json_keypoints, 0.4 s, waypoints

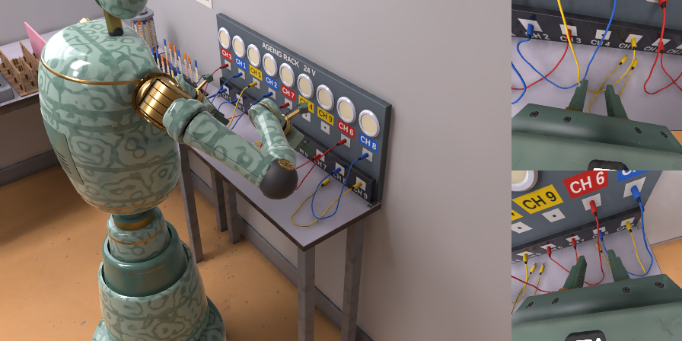R 467 -264 172, 65 -5 -76, -8 -100 0, 40. L 415 118 112, 66 -11 -74, -17 -99 0, 32. Base. Camera -422 -1339 1149, 44 67 -60, 81 -58 -5
{"right": {"points": [389.1, -257.8, 263.8, 469.1, -234.1, 172.5, 464.0, -293.9, 172.3]}, "left": {"points": [335.5, 131.0, 200.7, 410.3, 91.7, 111.6, 419.2, 143.4, 111.7]}, "base": [0.0, 0.0, 0.000]}

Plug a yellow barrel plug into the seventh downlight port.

{"right": {"points": [422.2, -222.1, 220.5, 502.8, -201.1, 129.0, 495.8, -260.7, 128.9]}, "left": {"points": [374.6, 83.2, 185.8, 444.2, 36.4, 96.0, 458.6, 86.8, 96.2]}}
